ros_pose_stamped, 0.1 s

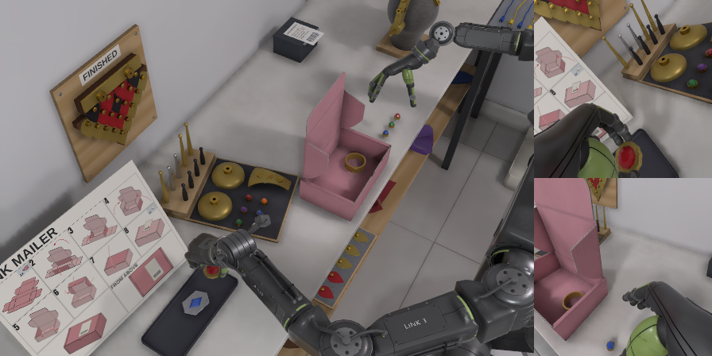R 490 -337 127, -22 50 -84, 96 28 -8, 96, tips 15 -12 123, 21 104 125, 4 106 125, -12 106 122, -28 104 102. L 632 351 77, 0 1 -100, -99 16 0, 38, tips 15 -13 124, 24 -64 125, 7 -68 126, -10 -42 59, -21 -40 53. Base. Camera 146 877 1262, 34 -54 -77, -85 -53 0
right_pose: {position: {x: 0.4898, y: -0.3369, z: 0.1271}, orientation: {x: -0.582, y: -0.762, z: -0.139, w: 0.248}}
right_gripper: {position: 0.0960}
right_thumb: {thumb_x: 0.0148, thumb_y: -0.0115, thumb_z: 0.1232}
right_index: {index_x: 0.0214, index_y: 0.1035, index_z: 0.1250}
right_middle: {middle_x: 0.0037, middle_y: 0.1056, middle_z: 0.1252}
right_ring: {ring_x: -0.0123, ring_y: 0.1060, ring_z: 0.1218}
right_little: {little_x: -0.0280, little_y: 0.1041, little_z: 0.1023}
left_pose: {position: {x: 0.6324, y: 0.3508, z: 0.0771}, orientation: {x: -0.648, y: 0.761, z: 0.001, w: 0.004}}
left_gripper: {position: 0.0380}
left_thumb: {thumb_x: 0.0145, thumb_y: -0.0131, thumb_z: 0.1242}
left_index: {index_x: 0.0243, index_y: -0.0645, index_z: 0.1255}
left_middle: {middle_x: 0.0065, middle_y: -0.0679, middle_z: 0.1255}
left_ring: {ring_x: -0.0102, ring_y: -0.0418, ring_z: 0.0586}
left_little: {little_x: -0.0214, little_y: -0.0404, little_z: 0.0529}
base: {forward: 0.0000, left: 0.0000, turn_left: 0.000}

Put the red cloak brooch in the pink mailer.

right_pose: {position: {x: 0.4898, y: -0.3368, z: 0.1270}, orientation: {x: -0.582, y: -0.762, z: -0.138, w: 0.248}}
right_thumb: {thumb_x: 0.0149, thumb_y: -0.0120, thumb_z: 0.1226}
right_index: {index_x: 0.0214, index_y: 0.1057, index_z: 0.1247}
right_middle: {middle_x: 0.0037, middle_y: 0.1058, middle_z: 0.1251}
right_ring: {ring_x: -0.0122, ring_y: 0.1064, ring_z: 0.1216}
right_little: {little_x: -0.0276, little_y: 0.1036, little_z: 0.1030}
left_pose: {position: {x: 0.6321, y: 0.3509, z: 0.0797}, orientation: {x: -0.648, y: 0.762, z: 0.001, w: 0.003}}
left_gripper: {position: 0.0230}
left_thumb: {thumb_x: 0.0148, thumb_y: -0.0212, thumb_z: 0.1233}
left_index: {index_x: 0.0233, index_y: -0.0606, index_z: 0.1239}
left_middle: {middle_x: 0.0064, middle_y: -0.0645, middle_z: 0.1244}
left_ring: {ring_x: -0.0105, ring_y: -0.0421, ring_z: 0.0586}
left_little: {little_x: -0.0209, little_y: -0.0404, little_z: 0.0528}
